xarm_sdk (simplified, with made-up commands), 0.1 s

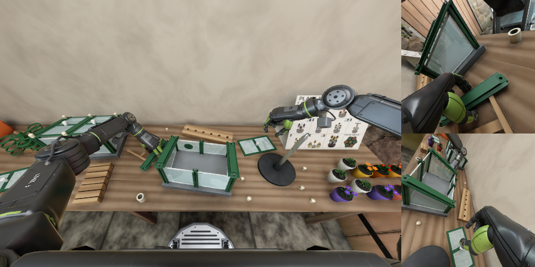R 471 -297 234, 0 1 -100, 53 85 1, 15, tips 15 25 124, 15 67 126, 6 44 74, -10 40 66, -21 39 59. L 505 255 20, -1 -2 -100, 41 91 -3, 51, tips 15 -14 124, 24 -80 125, 6 -80 125, -10 -40 66, -21 -40 59. Base. Head 0 49. Camera 102 -1 649, 66 0 -75, 0 -100 0
right.set_servo_cartesian([471.4, -297.4, 234.0, 179.5, -0.5, 147.7])
right.set_gripper_position(132)
right.move_thumb(14.7, 25.4, 124.3)
right.move_index(15.3, 67.1, 125.5)
right.move_middle(6.3, 43.6, 74.2)
right.move_ring(-9.7, 40.5, 65.8)
right.move_little(-20.9, 39.4, 59.5)
left.set_servo_cartesian([504.5, 255.3, 20.2, -178.5, -0.2, 155.5])
left.set_gripper_position(455)
left.move_thumb(14.9, -13.8, 124.3)
left.move_index(24.0, -80.2, 125.5)
left.move_middle(6.0, -80.1, 125.3)
left.move_ring(-10.0, -40.4, 66.0)
left.move_little(-21.2, -39.6, 59.2)
base.move(0.0, 0.0, 0.0)
head.move(0.0, 48.8)

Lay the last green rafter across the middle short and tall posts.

right.set_servo_cartesian([471.5, -297.4, 234.0, 179.5, -0.4, 147.7])
right.set_gripper_position(131)
right.move_thumb(14.6, 26.1, 125.0)
right.move_index(15.0, 67.5, 125.6)
right.move_middle(6.2, 43.3, 74.0)
right.move_little(-20.6, 39.4, 59.6)
left.set_servo_cartesian([503.7, 254.7, 20.1, -178.6, -0.1, 155.9])
left.set_gripper_position(451)
left.move_thumb(15.3, -13.2, 124.3)
left.move_index(24.0, -80.0, 125.5)
left.move_middle(6.0, -79.6, 125.2)
left.move_ring(-10.1, -40.2, 65.5)
left.move_little(-21.5, -39.5, 58.5)
base.move(0.1, 0.0, 0.0)
